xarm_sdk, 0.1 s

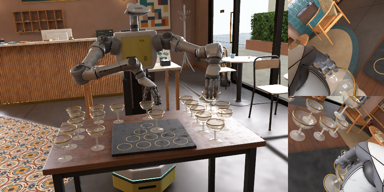R 527 33 162, 0 0 -100, 81 59 0, 103, tips 9 -9 133, 25 111 135, 6 111 135, -11 111 131. L 760 305 248, 0 1 -100, -91 42 0, 81, tips 11 -3 134, 25 -99 136, 7 -102 135, -11 -97 131. Base. Camera 1973 -175 609, -96 11 -27, 13 99 -6
right.set_servo_cartesian([526.7, 32.8, 162.0, 179.8, 0.1, 126.1])
right.set_gripper_position(846)
right.move_thumb(8.9, -8.6, 133.4)
right.move_index(25.1, 110.6, 135.5)
right.move_middle(6.5, 110.8, 135.2)
right.move_ring(-11.3, 111.1, 131.3)
left.set_servo_cartesian([759.5, 304.7, 247.7, -180.0, 0.4, -115.1])
left.set_gripper_position(664)
left.move_thumb(10.8, -3.3, 134.0)
left.move_index(25.0, -99.2, 136.0)
left.move_middle(6.8, -101.8, 135.4)
left.move_ring(-11.1, -97.1, 131.2)
base.move(0.0, 0.0, 0.0)

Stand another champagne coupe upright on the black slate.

right.set_servo_cartesian([499.7, 30.6, 159.1, 180.3, -0.1, 132.6])
right.set_gripper_position(845)
right.move_thumb(9.5, -8.6, 133.5)
right.move_index(25.1, 110.6, 135.6)
right.move_middle(6.4, 111.5, 135.1)
right.move_ring(-11.2, 111.2, 131.3)
left.set_servo_cartesian([746.1, 251.0, 244.4, -179.9, 0.1, -115.2])
left.set_gripper_position(540)
left.move_thumb(9.8, -30.3, 132.0)
left.move_index(24.0, -86.0, 135.8)
left.move_middle(6.7, -91.8, 135.4)
left.move_ring(-10.7, -93.2, 131.2)
